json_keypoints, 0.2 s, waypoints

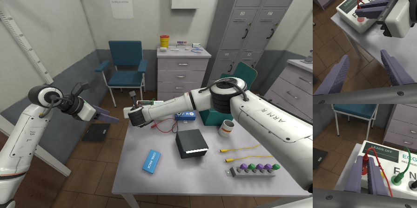R 672 -51 104, 83 -7 -55, -9 -100 0, 12. L 580 91 153, 34 -48 -81, -82 -57 0, 70. Base. Camera 152 -22 558, 74 -20 -65, -26 -96 0
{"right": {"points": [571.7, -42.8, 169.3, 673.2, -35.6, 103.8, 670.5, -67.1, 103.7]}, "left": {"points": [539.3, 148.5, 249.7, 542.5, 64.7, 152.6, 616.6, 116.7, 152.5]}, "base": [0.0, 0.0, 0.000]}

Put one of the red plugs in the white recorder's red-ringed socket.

{"right": {"points": [571.5, -42.6, 157.9, 672.5, -41.3, 92.4, 670.8, -61.2, 92.3]}, "left": {"points": [538.5, 148.5, 249.5, 542.3, 64.6, 152.5, 616.4, 116.6, 152.8]}, "base": [-0.6, 0.0, 0.000]}
